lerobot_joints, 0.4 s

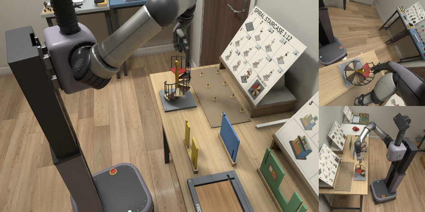R joints 134 21 49 93 140 63 134, 464 -25 301, 2 -42 -91, -4 91 -42, 73, tips 13 -4 104, 20 82 105, 5 82 105, -9 34 56. Torso joints 830. Base. Camera -18 -874 856, 29 68 -67, 90 -43 -5
{"j1.pos": 133.8, "j2.pos": 21.3, "j3.pos": 49.5, "j4.pos": 93.1, "j5.pos": 140.4, "j6.pos": 63.1, "j7.pos": 133.9, "grip.pos": 91, "thumb_x.pos": 12.9, "thumb_y.pos": -3.7, "thumb_z.pos": 104.1, "index_x.pos": 20.0, "index_y.pos": 82.2, "index_z.pos": 105.4, "middle_x.pos": 5.2, "middle_y.pos": 82.1, "middle_z.pos": 105.3, "ring_x.pos": -8.7, "ring_y.pos": 33.7, "ring_z.pos": 55.6, "t1.pos": 830.4, "forward.pos": 0.0, "left.pos": 0.0, "turn_left.pos": 0.0}

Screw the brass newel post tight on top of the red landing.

{"j1.pos": 136.6, "j2.pos": 26.1, "j3.pos": 49.9, "j4.pos": 85.2, "j5.pos": 141.9, "j6.pos": 74.5, "j7.pos": 126.3, "grip.pos": 93, "thumb_x.pos": 13.1, "thumb_y.pos": -4.6, "thumb_z.pos": 103.9, "index_x.pos": 19.9, "index_y.pos": 82.9, "index_z.pos": 105.2, "middle_x.pos": 5.6, "middle_y.pos": 83.4, "middle_z.pos": 105.1, "ring_x.pos": -8.8, "ring_y.pos": 33.7, "ring_z.pos": 55.7, "t1.pos": 830.4, "forward.pos": 0.1, "left.pos": 0.1, "turn_left.pos": 0.0}
